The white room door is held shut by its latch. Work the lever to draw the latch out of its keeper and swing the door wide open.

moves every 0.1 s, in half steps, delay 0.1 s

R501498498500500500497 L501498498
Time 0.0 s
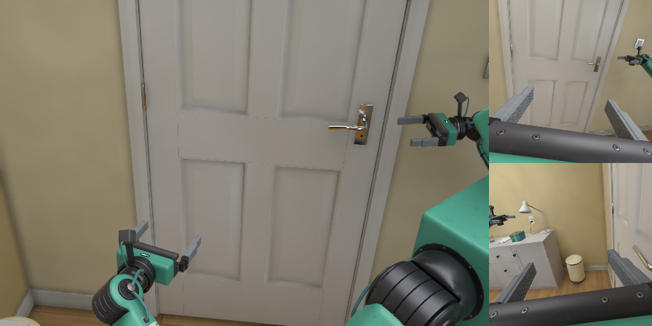C534 R617705605401508492492502600110e706748537 L466697482533507594594502467110e506740374

R499500502501502498500 L502498495497498501500
R493502506505504493491 L504498491
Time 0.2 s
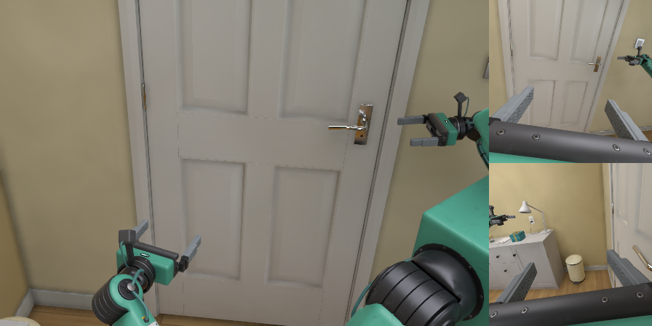C534 R616705605401508492492502600107e706748537 L466697482533508594594502467110e506740374

R485506513509506489500 L506496485492494503500
R480508522512508481491 L506494481487490505500
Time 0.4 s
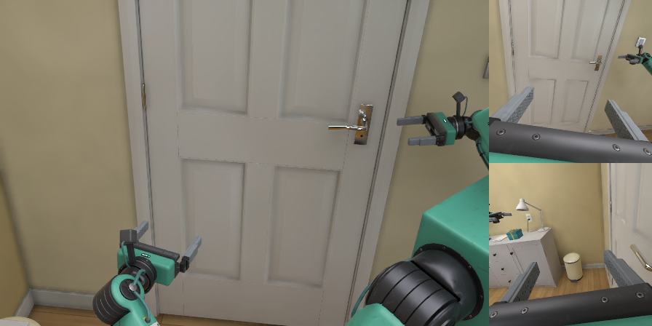C534 R615706606401511493493500600099e706747538 L466697481532509594595502468110e506739373

R472512529515512476500 L509494474482486505500
R469514532518514473490 L511494465478484506500
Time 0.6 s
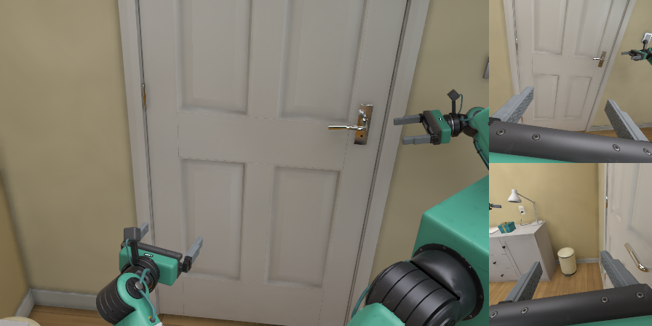C534 R613707609402518497496495600090e707745540 L467697479528515595596503472110e506737370

R467516536521514472500 L513494460474484508500
R467514536521516472491 L512492457473482508500
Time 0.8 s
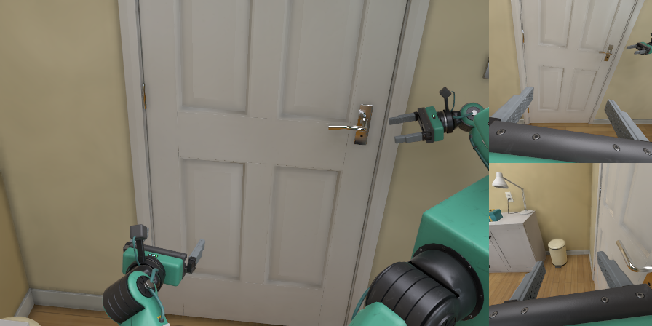C534 R609709612404528504500488599080e708742544 L468696475521524595597502477110e507734364

R467516536519516471500 L512492457473480508500
R467516536519516471490e483472538 L512490457472480510500
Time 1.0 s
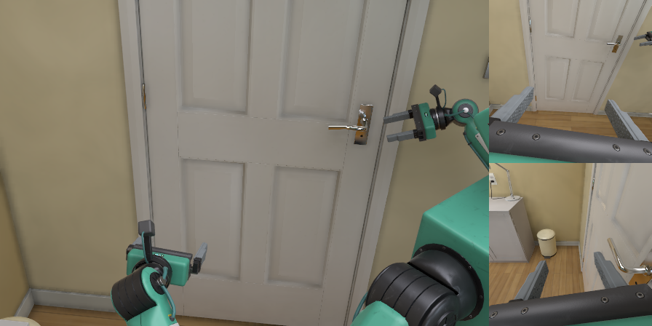C534 R605711616408537511504481598071e708738548 L469696471514534593599503484110e507729358

R471514537519514471500 L512490457473482508500
R469514537519514471491 L512492457474482508500
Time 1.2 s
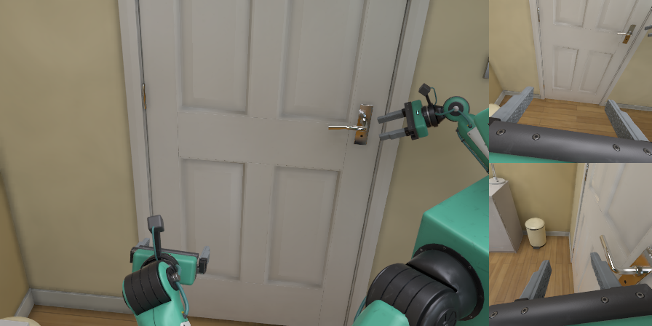C534 R602713620413545519507473596061e707735552 L470695466506543590599505491110e507725353

R469514537521516472500 L511494461477484507500
R471512537521516472492 L510494467480486506500
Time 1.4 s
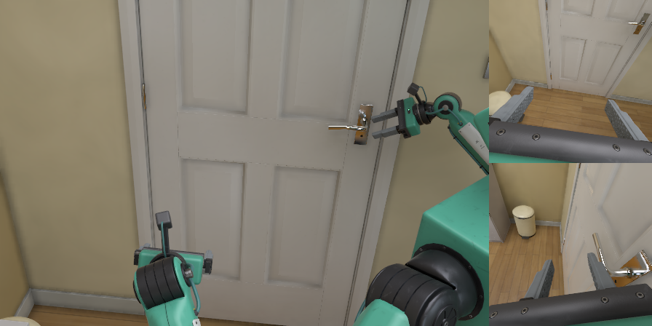C534 R598715624419553526508466594052e704732556 L471694462499551586600508497110e508721349

R471512537519516471500 L509494475485490504500
R471512537519516471500 L505496483490494502500
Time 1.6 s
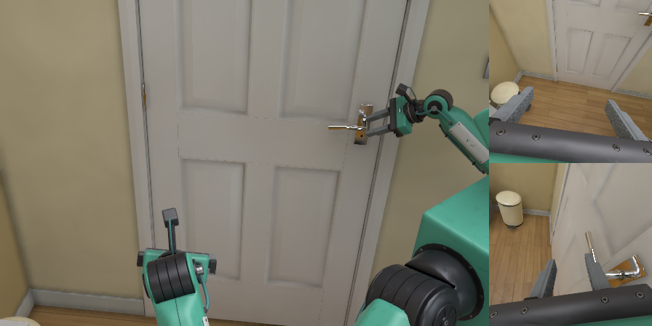C534 R595716628427558535510458590044e701730559 L472694459494557582600509501110e508719347

R471512537519514471500 L502496490495496502500
R471510536521514472500
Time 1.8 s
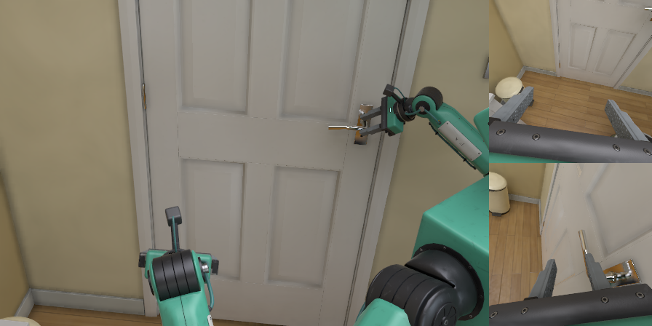C534 R592718632435563543510451586044e697728563 L472693458492559580599510502110e508718346

R472508534518514473500 L503498497
R476508529517514477500
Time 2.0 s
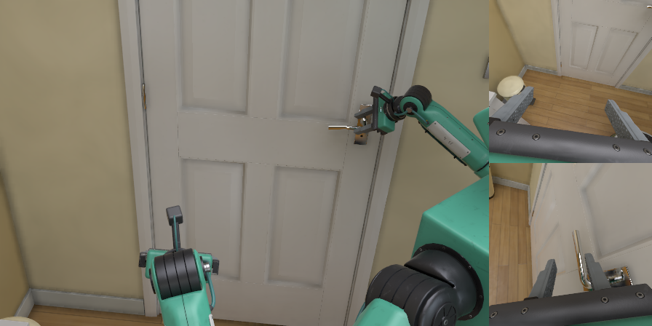C534 R588719636444565551508443582044e692726566 L472693458491560580599511503110e508717346

R481504524512510481500e452496514
R488504517511508485500
